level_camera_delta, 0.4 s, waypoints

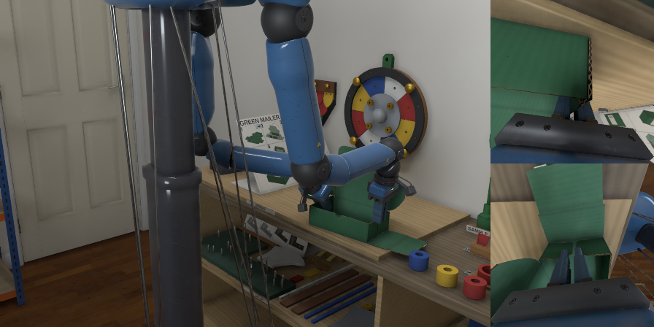R 404 602 1444, -3 99 16, -67 10 -73, 12. L 265 629 1601, 43 77 48, -72 -3 69, 13. Base. Camera 685, 0 29 96, 100 0 0

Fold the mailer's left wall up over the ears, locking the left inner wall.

R501503500500500500501 L502516501499500499497 B500500500
